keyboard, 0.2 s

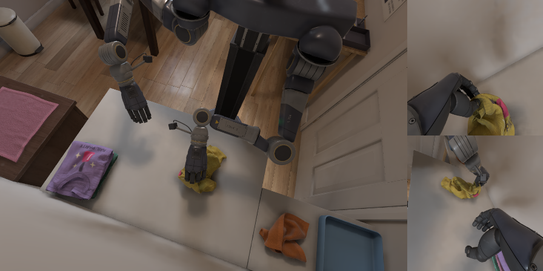R -195 677 405, 0 100 0, 48 0 -88, 50, tips 15 14 124, 21 79 125, 4 79 125, -13 80 122, -28 81 109. L 1 727 152, -5 92 -40, 12 40 91, 1, tips 14 -42 122, 21 -58 125, 4 -58 124, -13 -54 122, -28 -56 109. Base. Camera 1615, 7 91 41, 100 -7 0

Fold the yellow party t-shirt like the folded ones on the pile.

R> d2 f6 s9 e2 L> a16 f20 s18 i1 q4 x1
